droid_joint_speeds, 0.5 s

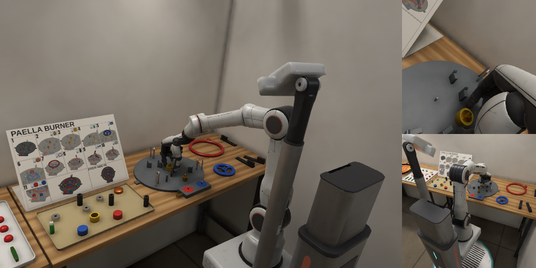R joints -7 0 117 -4 31 -14, 607 94 36, 0 0 -100, 99 17 0, 26, tips 21 34 176, 22 100 178, 9 61 104, -14 57 93, -30 56 84. Torso joints 301. Base. Camera -480 796 760, 72 -57 -39, -58 -81 12

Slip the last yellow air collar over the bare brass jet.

[-0.01, -0.04, -0.06, -0.05, 0.12, -0.01, 0.81, 0.000, 0.000, 0.000, 0.000, 0.000, 0.000, 0.000, -0.001, 0.002, 0.000, -0.001, 0.002, 0.000, 0.000, 0.000, 0.000, 0.000, 0.000, 0.000]
